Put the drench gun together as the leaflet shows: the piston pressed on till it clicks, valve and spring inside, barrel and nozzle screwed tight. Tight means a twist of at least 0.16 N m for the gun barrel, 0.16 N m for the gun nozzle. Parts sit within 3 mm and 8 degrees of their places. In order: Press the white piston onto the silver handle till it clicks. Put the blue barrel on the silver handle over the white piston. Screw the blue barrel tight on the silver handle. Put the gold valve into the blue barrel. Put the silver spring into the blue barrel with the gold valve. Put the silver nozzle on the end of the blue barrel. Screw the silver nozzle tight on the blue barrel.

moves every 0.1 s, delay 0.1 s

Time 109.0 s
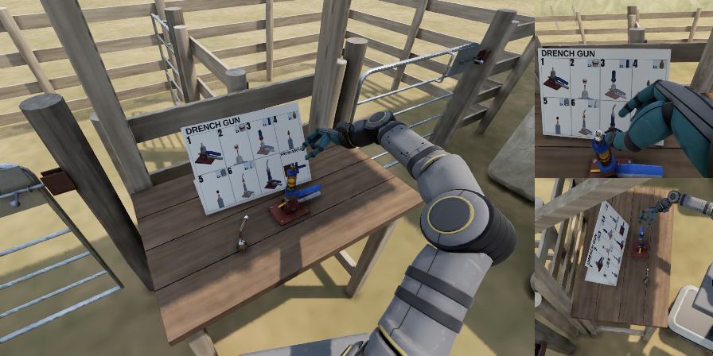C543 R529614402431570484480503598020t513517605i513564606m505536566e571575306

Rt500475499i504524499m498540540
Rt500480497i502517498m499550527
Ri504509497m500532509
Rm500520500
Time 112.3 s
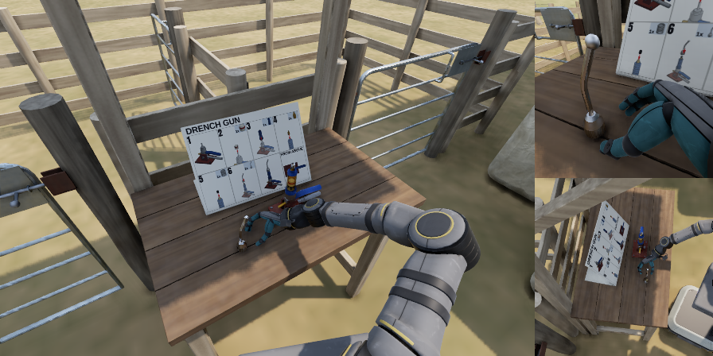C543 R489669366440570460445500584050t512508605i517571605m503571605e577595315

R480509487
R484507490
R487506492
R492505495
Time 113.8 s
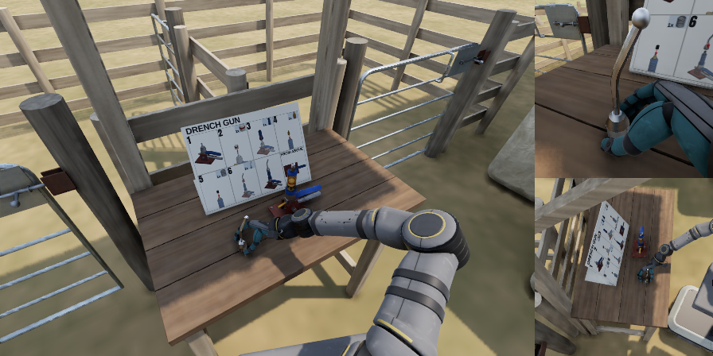C543 R483673362440570461445500584042t513512605i517566605m504567605e576598317

Rt500504500i500495500m500495500
Rt500504500i500495500m500495500
Rt500504500i500495500m500495500
Rt500504500i500495500m500495500
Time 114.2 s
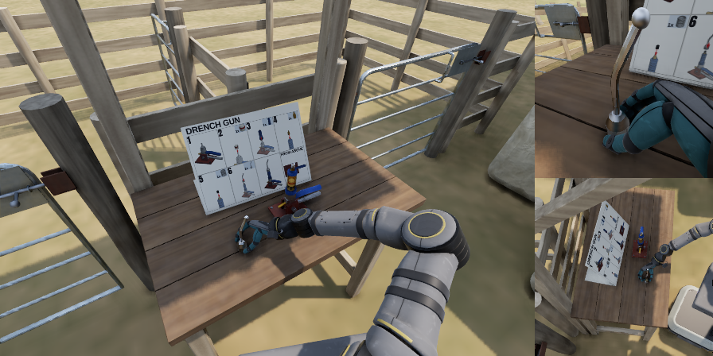C543 R483673362440570461445500584032t513516605i517560605m504562605e576598317

Rt500504500i500495500m500495500
Rt500505500i500494500m500495500
Rt500500499i501500500m500495500
R501498500i500501500m500497500
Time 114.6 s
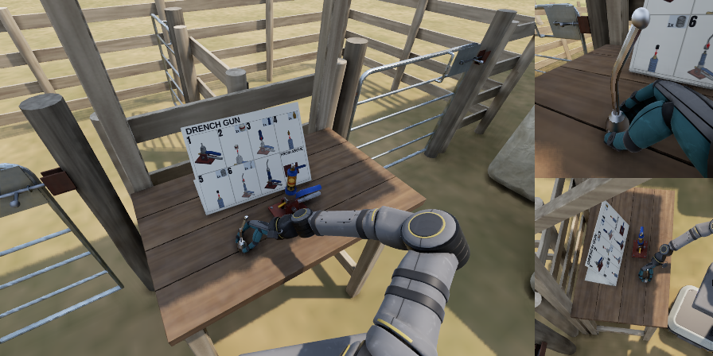C543 R483673362440570461445500584026t513518605i518557606m504557606e576598317

R502491502t500506499i500496499m500499499
R504481505t501511498i500492498m500499499
R508467511
R513457516501501499500i500494498m500498499
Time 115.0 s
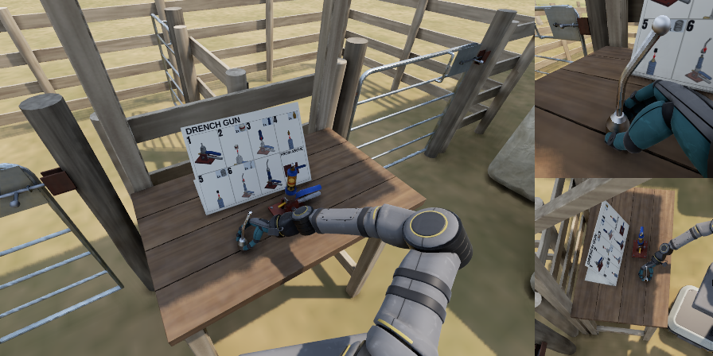C543 R484668363440570461445500584024t512520604i518556605m504557605e575594315

R518448522501501498500i499494498m500497499
R522443526502502497500t501510498i499493498
R525441529502502497500t502511498i499492498m500497499
R527441531502503496500
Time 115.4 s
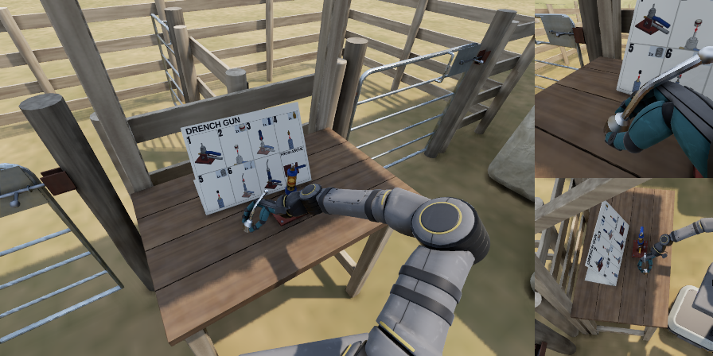C543 R490651371441572463447500585024t512520604i518556605m504557605e573582311

R528442533502503496500
R530444534502503496500
R533446535502503497500
R536449535502502497500
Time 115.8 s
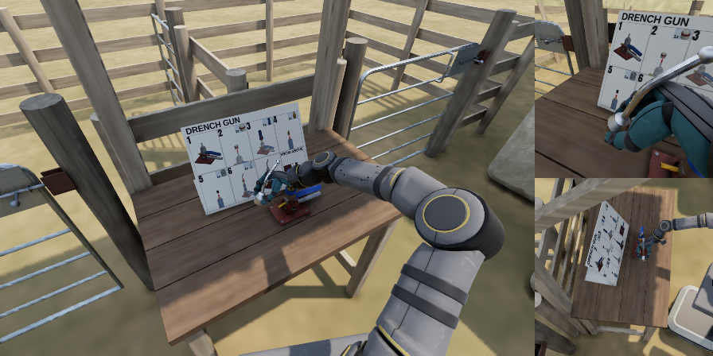C543 R500633382443575467450500586023t513520604i518556605m504557605e569574307

R539453535501502498500
R540458535501502498500
R540467532
R537475529501501498500
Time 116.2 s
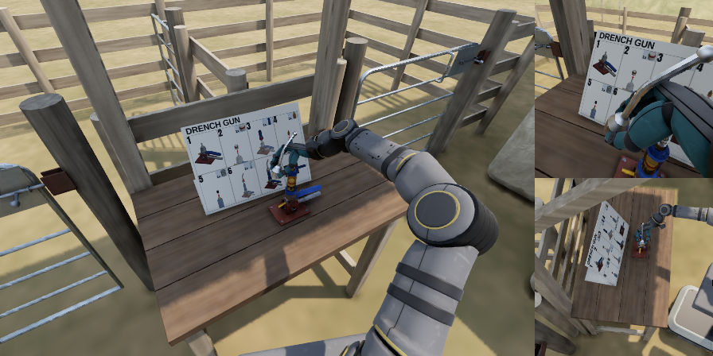C543 R512620393444577469451500587023t513520604i518556605m504557605e567575310

R531487522
R523496516
R514502509
R507502505
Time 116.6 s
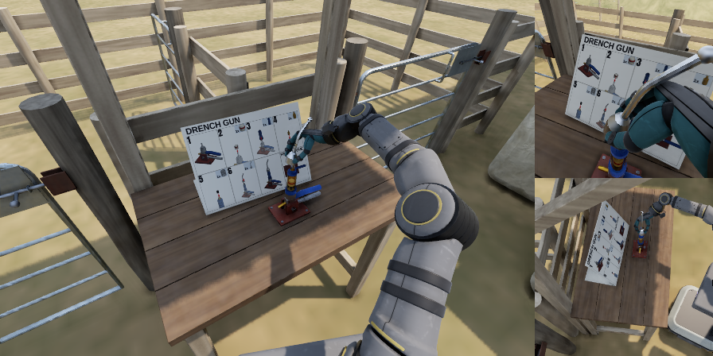C543 R520617399445578469452500587023t513520604i518556605m504557605e566579314

hold
hold
hold
R500499499503500497500
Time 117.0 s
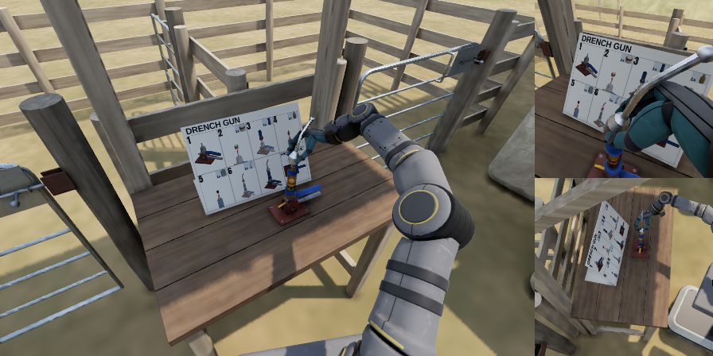C543 R521617400445578470452500588023t513520604i518556605m504557605e566580314

R499498499506500494500
R499498498508500491500
R498498498509500490500
R498498498509500489500
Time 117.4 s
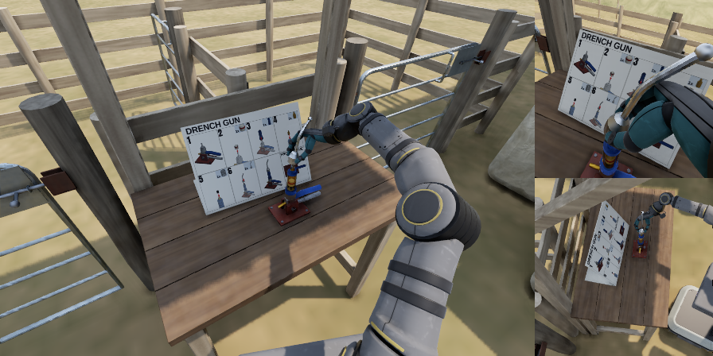C543 R521617399453585476452497587023t513520604i518556605m504557605e565576311

R498498498510500490500
R498498498510500490500
R499499498509500490500
R499499498
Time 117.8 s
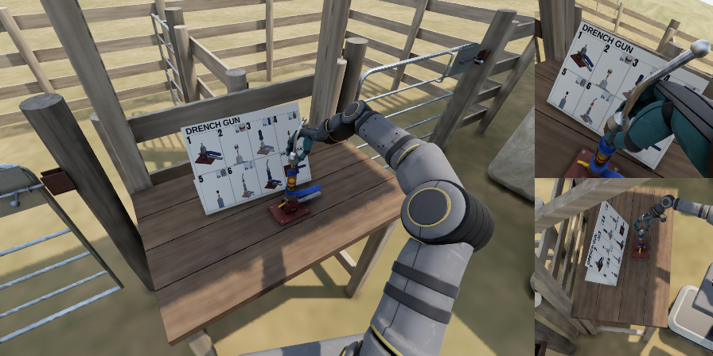C543 R521617399461591485451493587023t513520604i518556605m504557605e564571308

hold
R500499500501500499500
hold
hold
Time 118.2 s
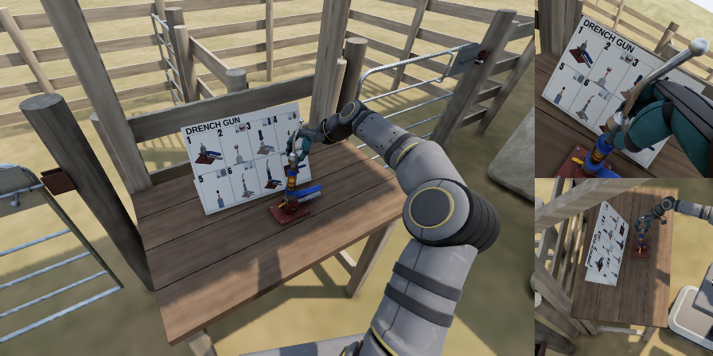C543 R521617399464593487451493587023t513520604i518556605m504557605e563569307

hold
R501501500499501502500
R501501500497502505500
R501503500
R501503500
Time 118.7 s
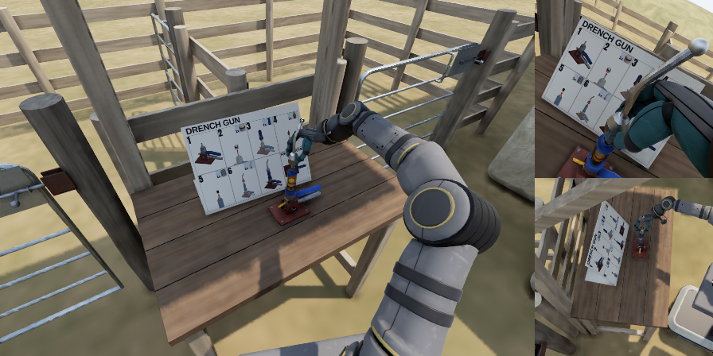C543 R521617399461591486453493588023t513520604i518556605m504557605e564570307

R501505500499501501500
R501506500
R500508500
R500510500
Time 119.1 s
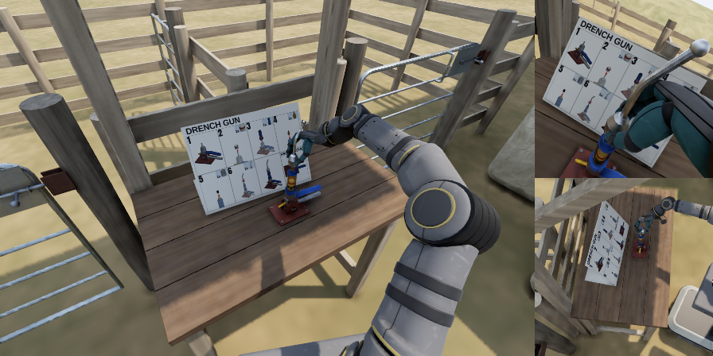C543 R521619399460590486453493588023t513520604i518556605m504557605e565571307

R500511500
R500511500
R501509500
R501507500t500511498m500497499
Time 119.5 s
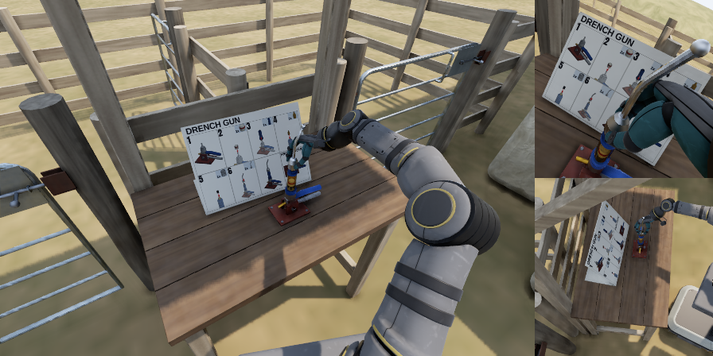C543 R521623399460590486453493588023t513520604i518556605m504557605e565572308

R501506500
R500505500
hold
R500502500
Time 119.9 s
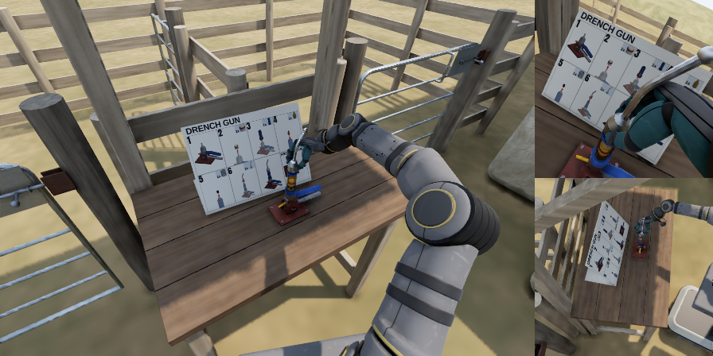C543 R521624399460590486453493588023t512520605i518556605m504557605e566572308

hold
hold
R501501500500506500500t502513497i500491498m500496499
R501501499500513500500i500490498
R501501499500525500500t502514496
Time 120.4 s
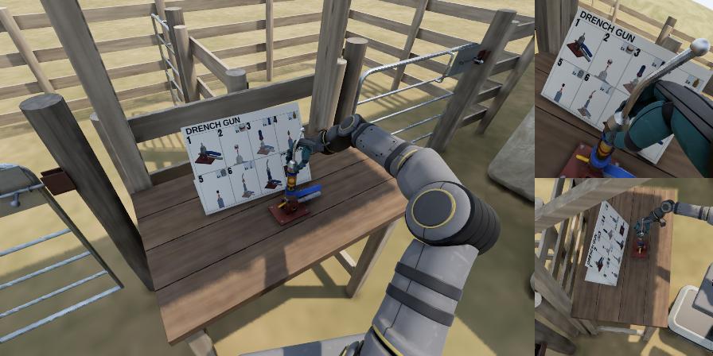C543 R521625399459590488458493590023t512520605i518556606m504557605e565571307

R501501498500534500500i499490497
R501501497500543500500m500495498
R501502497500548499500
R501501497500548499500e438468475
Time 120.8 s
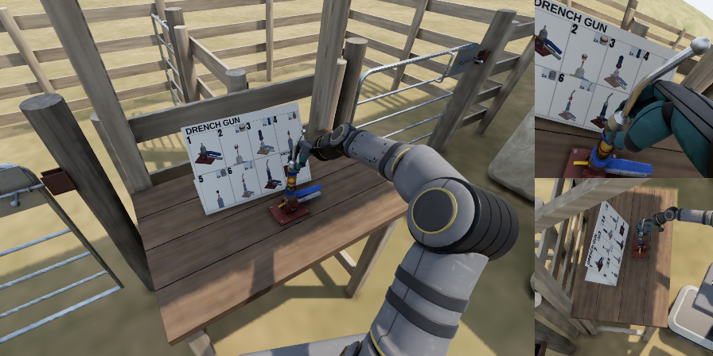C543 R521625399458591504497494600023t513521604i518556605m504557605e556560298

R501500497501543500500
R500499498501538501500
R500499498501534501500t500512497e449493488
R499499498500535500500
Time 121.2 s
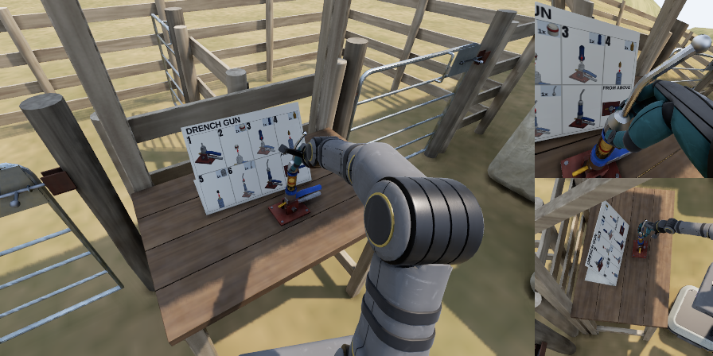C543 R521625399463590522541494591023t514521604i518556606m504557605e538554293

R500500498500540499500
R499499498501545499500
R499499499501553498500
R499498499501560498500
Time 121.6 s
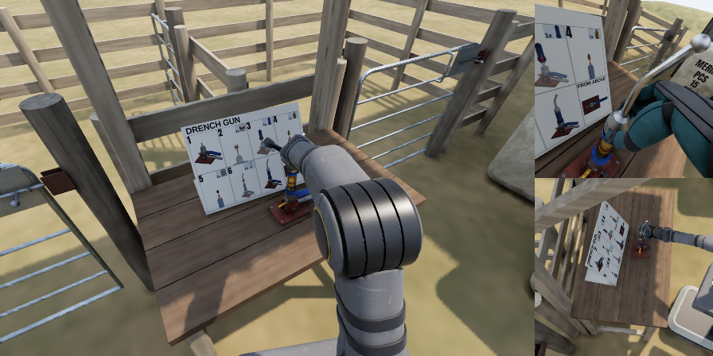C543 R521625399476590536577495564023t513521604i518557606m503557605e524555292

R499498500501566498500
R498498500501568498500
R497499499501564499500t500514497m500498500
R497499499501558499500
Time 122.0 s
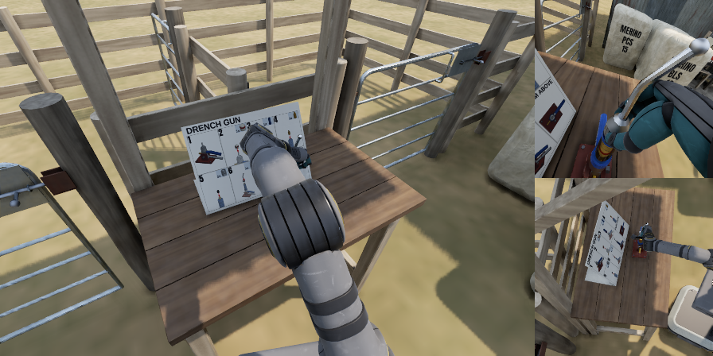C543 R522624399507590543600493498023t511519604i518554605m503556605e510568303

R497500499500549500500t503516497i499493498
R498500500500539500500
R499501499499527500500
R500501498t504514496i500491497m501496498
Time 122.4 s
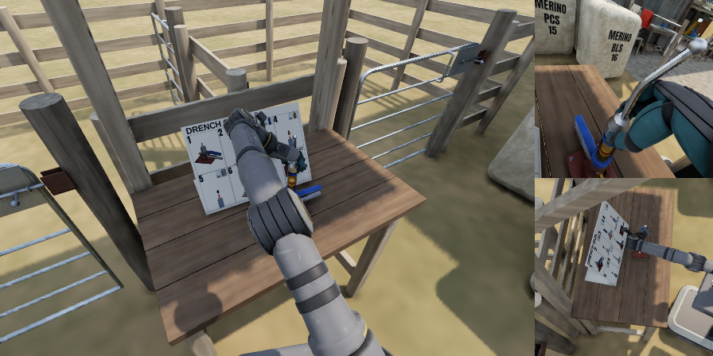C543 R521624399526590535587493452023t511521605i517556606m503557605e509589318

hold
hold
hold
Rt501513497
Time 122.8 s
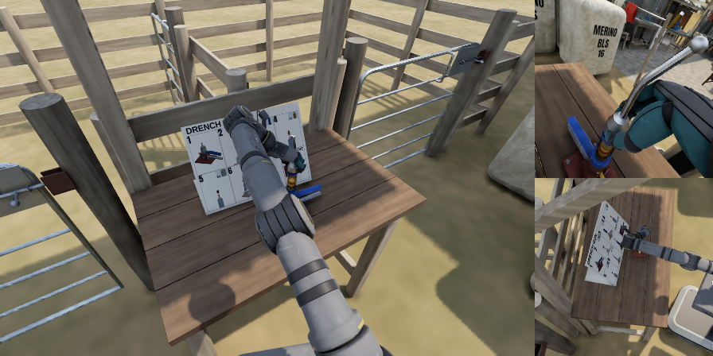C543 R521625398528590533585493447023t513520604i518555605m504556604e510594321

Rt500507499i499496499m500499500
R501499500500498500500t499500500i500501500m500501500
R501499500500493500500t500499500
R502499500500485500500t500499500i500502500m500502500
R502499499500474501500t500498500i500502500m500502500
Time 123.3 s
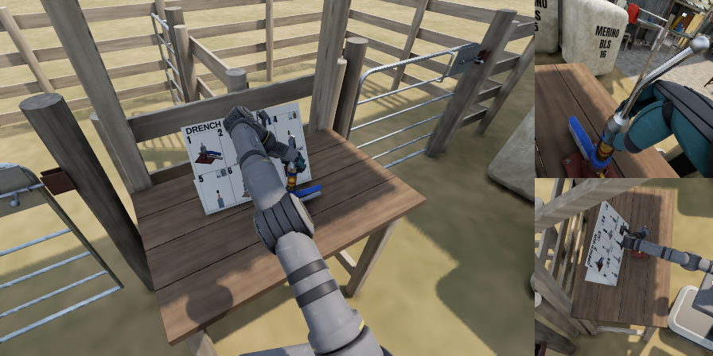C543 R521625399526590535588493452027t513518605i518557605m504557605e509589318

R503500498501463501500t500497500i500503500m500504500e499433453
R504500498501451501500t500495500i500507500m500506500
R504500498501441502500
R504501498501434502500
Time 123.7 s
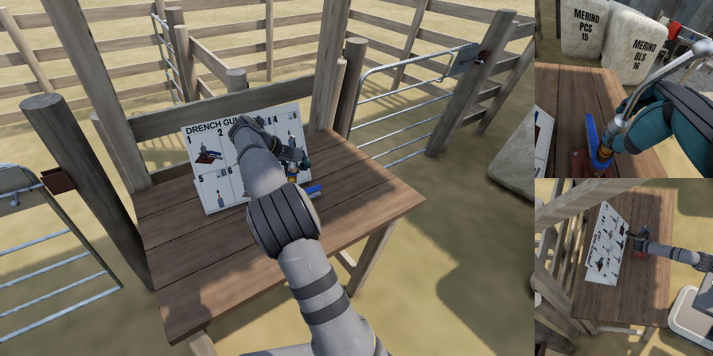C543 R522625399507590543600494496036t513514605i518563605m504563605e510568303

R503501499501431503500t500501500
R502502499502438503500t500501500m499501501
R501501500502447503500
R502500500502455504500i499500500
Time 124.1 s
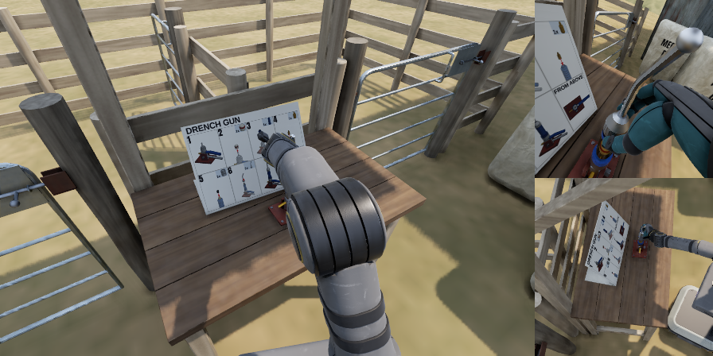C543 R521626399475589537579497561038t513514605i518564605m503565605e523555292

R503499502502461504500
R504498503503465504500
R504497503503469504500
R504498503503472504500e551505508
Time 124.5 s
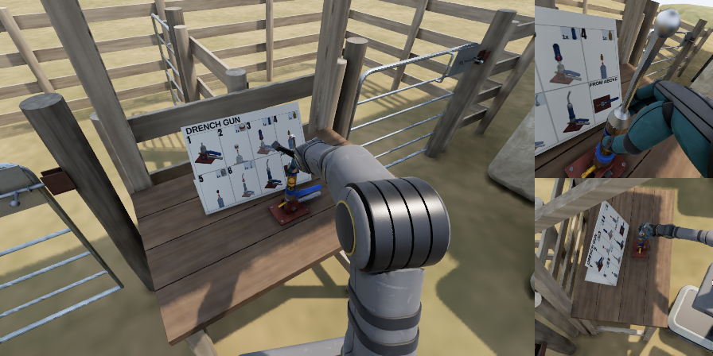C543 R521626398459588525549498587038t513514605i517564605m503565606e537554292

R503497504502473505500e551509510
R502497504502471506500e553515513
R501498506500459509500e567532524
R502497507500447513500e572552537
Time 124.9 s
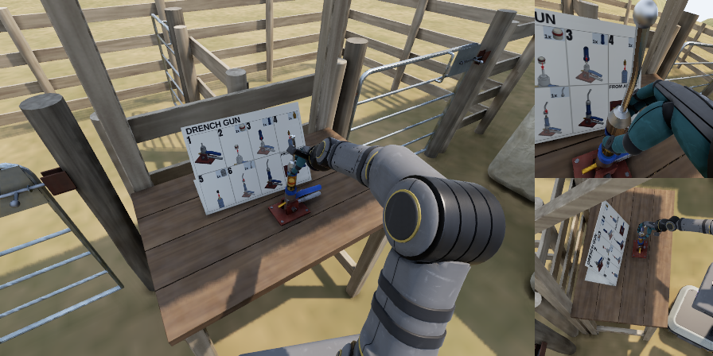C543 R521627399449585510519499598038t513514605i517564605m503565606e553558297

R503495509499441517500
R505495508498443519500
R505498506496452516500
R504502504494463513500
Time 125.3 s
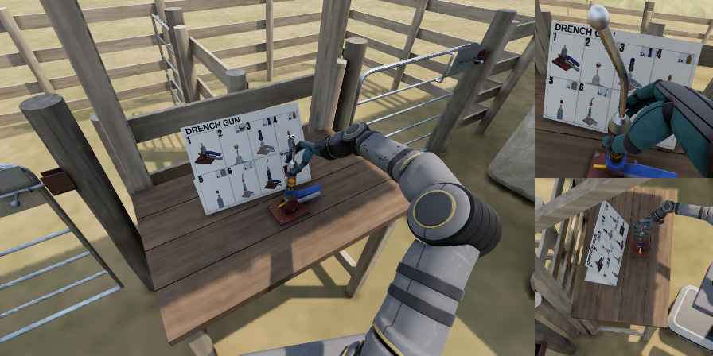C543 R520625400440575473459500591038t513514605i517564605m503565606e567579312

R503503501495477508500
R502503500497488504500
hold
hold
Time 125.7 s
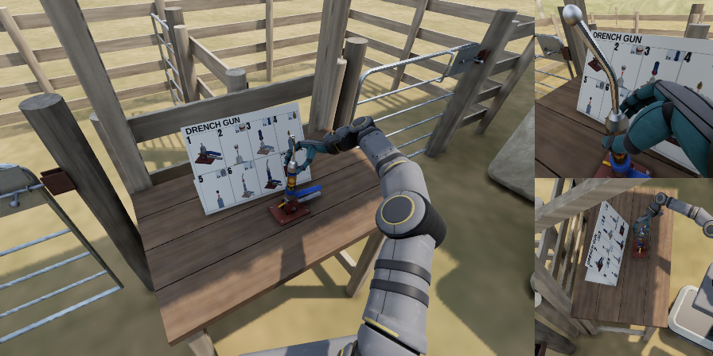C543 R521626399442570458441500581038t513514605i517564605m503565606e563591321

hold
hold
Rt500505500i500495500m500494500
R500499499500501500500
Rt500505500i500495500m500494500
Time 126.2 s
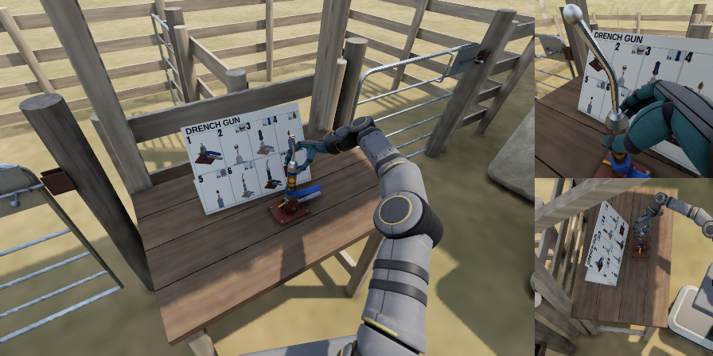C543 R521626399442570458441500581031t513517605i517561605m503561606e563592321

R500499499500502500500t500505500i500495500m500494500
Rt500504500i500495500m500494500
R500500500500502500500t500499500i500494500m500499499
Rt500508498i500495499m500496498
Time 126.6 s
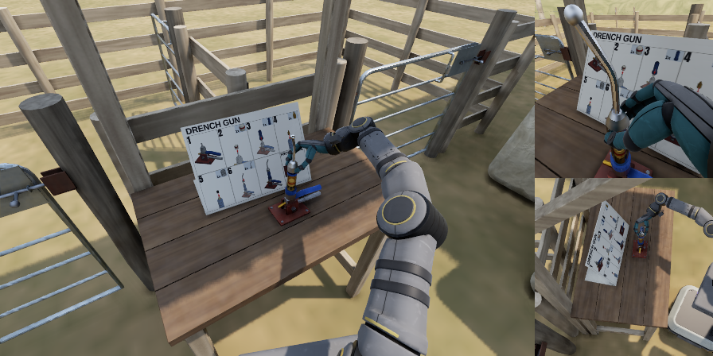C543 R521626399442570459442500582026t513519605i517557606m503558606e564590320

R501499499500503500500t501518495i500490497m501493497
R501499499500507500500t502526492i500486495m501491497
R502499499500514500500t502521494i500488496
R502499498500524500500t501517495i499490497m500493498
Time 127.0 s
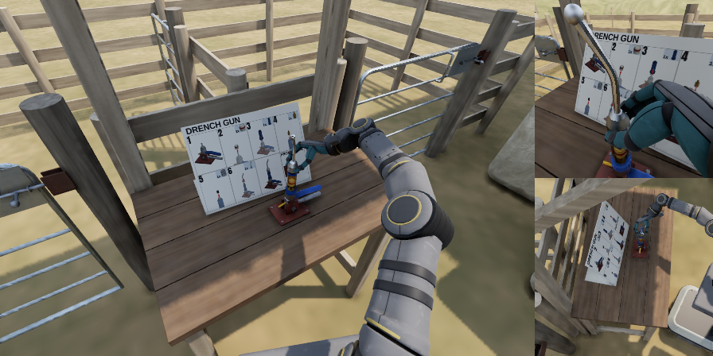C543 R521626399438570464450500586022t513521604i518556605m504557605e567587318

R502498497500534500500
R502498496500545500500t502520493i499489496m500492497
R502499494500554500500t503522493i500487496
R502500493500561500500t503517495i500492497m500494497
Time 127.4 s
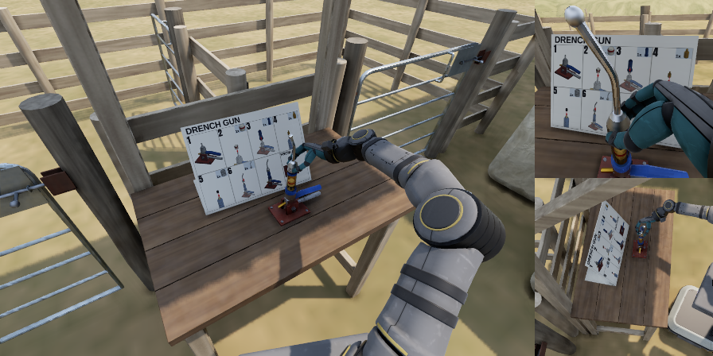C543 R520626399429570491488500599022t512521604i518555605m503557605e570572304

R501501492499565499500t504519495i500491497m500493498
R500502492499563499500t504521493i499489496m501492497
R500500493500560499500t504523493i499487496m501491497e422463480
R499498495502560499500t503522492i499486495
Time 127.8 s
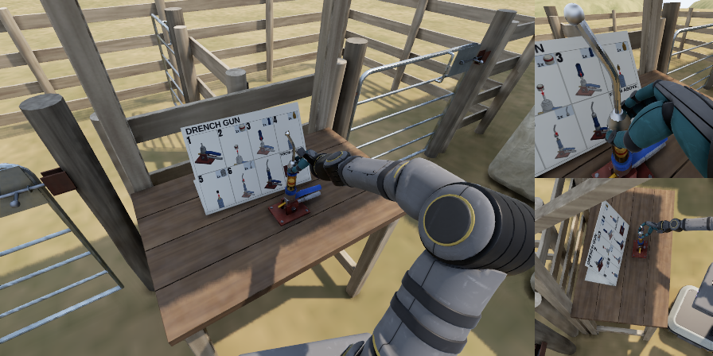C543 R521626399439570537553501585022t513522604i518556605m504558606e554556293

R499498495501563499500m500490496
R497499495499566499500
R496500495498567500500
R495500495498564500500t504524492i499489496m500493497
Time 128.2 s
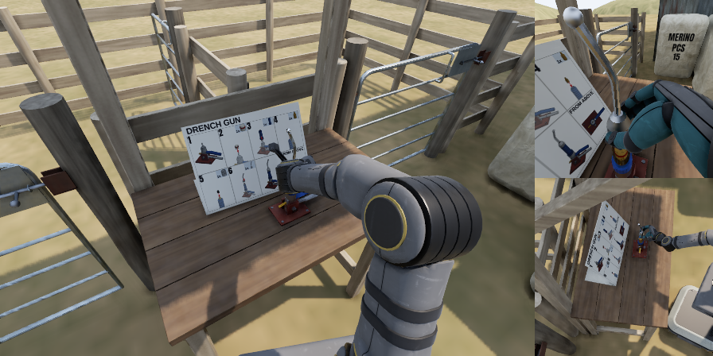C543 R521626399477569569595501531022t512520604i518554605m503556605e541556298

R494500496499558499500
R495500496499549499500t503518495i499493498m500495498
R496500496499539499500t503517495
R497500496499528499500t502518495i500491498
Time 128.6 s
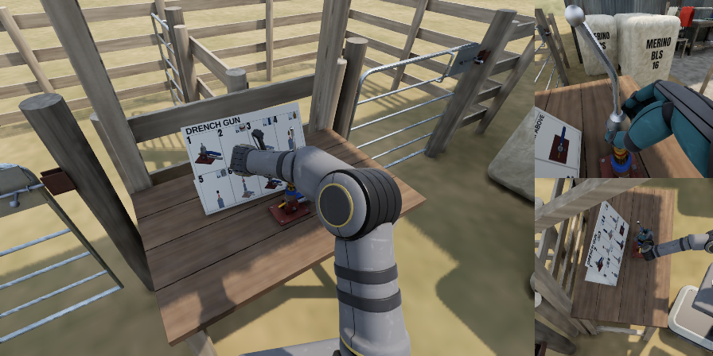C543 R521626398518570569596501473023t514521604i517556605m503557605e531569312

Rt502520494i500489497m501493498
Rt501523493i500487496
Rt501524492m501492497
hold
